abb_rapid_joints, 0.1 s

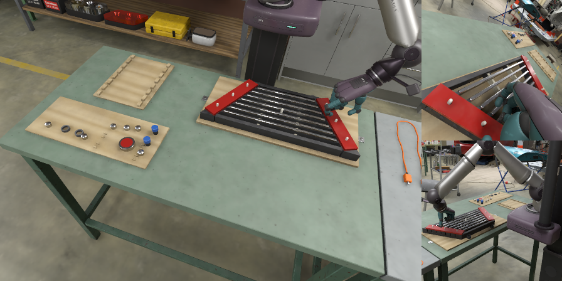R joints -44 52 8 82 -43 69 138, 469 307 936, 0 0 -100, 44 -90 0, 32, tips 16 14 108, 16 80 109, 6 44 74, -10 41 64, -22 39 58. Torso joints 760. Base. Camera 1173 93 1525, -61 -17 -77, -32 95 4
MoveAbsJ [-44.1,52.4,7.8,82.4,-43.0,69.2,138.1], vmax, fine, tool0;
g_MoveTo 32.1;
Set_thumb [15.5,14.5,108.5];
Set_index [15.5,79.6,108.7];
Set_middle [6.1,43.6,73.8];
Set_ring [-10.4,40.8,64.1];
Set_little [-22.0,39.5,58.2];
Set_torso [759.8];
Set_base [0.0,0.0,0.0];

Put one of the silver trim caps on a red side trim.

MoveAbsJ [-44.0,49.6,8.1,82.4,-42.1,71.4,136.2], vmax, fine, tool0;
g_MoveTo 32.4;
Set_thumb [15.5,14.2,108.1];
Set_index [15.5,80.1,108.8];
Set_middle [6.1,43.7,73.7];
Set_ring [-10.4,40.9,65.0];
Set_little [-21.1,39.5,59.2];
